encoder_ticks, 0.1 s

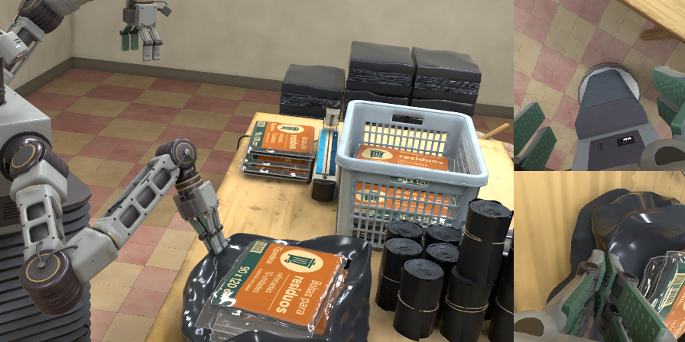R joints -48 60 71 138 58 -109 -21, 341 -581 905, 25 -44 -86, 43 -75 51, 2. L joints 138 12 -90 73 -46 111 -111, 428 -35 1224, 0 0 -100, 0 -100 0, 112. Torso joints 156. Camera -542 -1803 1713, 58 72 -38, 80 -60 8
1502,2733,2859,3616,2709,807,1806,2,3619,2189,1022,2880,1526,3313,789,112,156

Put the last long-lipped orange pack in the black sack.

1524,2757,2877,3604,2735,775,1805,0,3619,2190,1022,2880,1526,3313,789,112,156
